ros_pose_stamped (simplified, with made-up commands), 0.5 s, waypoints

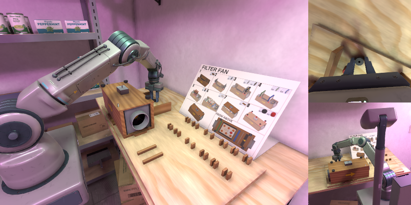R 654 279 33, 0 0 -100, 47 -88 0, 29. Base. Camera 210 -458 416, 46 78 -42, 85 -53 -4
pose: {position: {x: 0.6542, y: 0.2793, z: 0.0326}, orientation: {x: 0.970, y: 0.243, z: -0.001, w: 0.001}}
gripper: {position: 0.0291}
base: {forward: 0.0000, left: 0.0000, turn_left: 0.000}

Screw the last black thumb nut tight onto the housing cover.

pose: {position: {x: 0.6544, y: 0.2796, z: 0.0552}, orientation: {x: 0.969, y: 0.247, z: -0.001, w: 0.001}}
gripper: {position: 0.0001}
base: {forward: -0.0001, left: 0.0000, turn_left: 0.000}
